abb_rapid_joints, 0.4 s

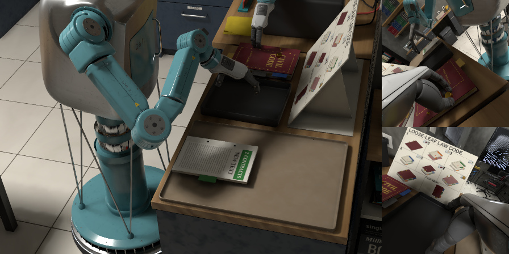R joints 56 25 -61 129 24 -96 84, 443 -20 103, 1 33 -94, 100 -4 0, 96, tips 15 -12 123, 21 106 124, 4 106 125. L joints 89 74 -98 99 122 -59 -77, 430 330 46, 0 1 -100, -6 100 1, 13, tips 16 -34 124, 24 -61 125, 7 -63 125. Torso joints 255. Base. Camera 806 -1446 1143, -27 73 -63, 95 30 -5
T_ROB_R: MoveAbsJ [55.9,25.3,-61.5,129.2,24.0,-95.7,83.9], vmax, fine, tool0;
T_ROB_R: g_MoveTo 96.0;
T_ROB_R: Set_thumb [15.0,-12.0,123.1];
T_ROB_R: Set_index [21.2,105.6,124.2];
T_ROB_R: Set_middle [4.0,106.3,125.3];
T_ROB_L: MoveAbsJ [88.9,74.0,-97.6,98.6,121.6,-59.1,-76.9], vmax, fine, tool0;
T_ROB_L: g_MoveTo 13.2;
T_ROB_L: Set_thumb [16.1,-33.6,123.9];
T_ROB_L: Set_index [24.2,-60.7,125.5];
T_ROB_L: Set_middle [6.8,-62.9,125.3];
Set_torso [255.0];
Set_base [0.0,0.0,0.0];

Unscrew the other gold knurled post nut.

T_ROB_R: MoveAbsJ [55.8,25.4,-61.5,129.0,24.0,-95.4,83.9], vmax, fine, tool0;
T_ROB_L: MoveAbsJ [89.8,56.4,-96.6,81.6,119.9,-91.4,-117.8], vmax, fine, tool0;
T_ROB_L: g_MoveTo 16.3;
T_ROB_L: Set_thumb [14.7,-32.3,123.8];
T_ROB_L: Set_index [24.2,-61.5,125.5];
T_ROB_L: Set_middle [6.8,-64.0,125.2];
Set_torso [256.5];
Set_base [-0.1,0.1,0.0];
